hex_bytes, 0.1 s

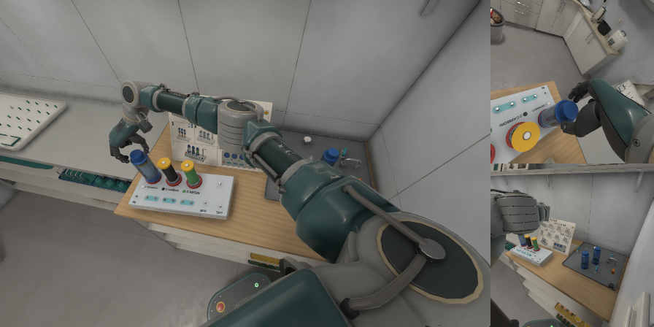R -374 529 395, 0 100 0, -88 0 -47, 51, tips 15 14 124, 24 80 126, 6 80 126, -10 40 66, -22 39 59. Base. Head -27 56. Camera 737, 0 83 56, 100 0 0

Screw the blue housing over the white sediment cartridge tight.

8037FC7FE800800800781800800800800800800800800800800800800800800800800800800800800
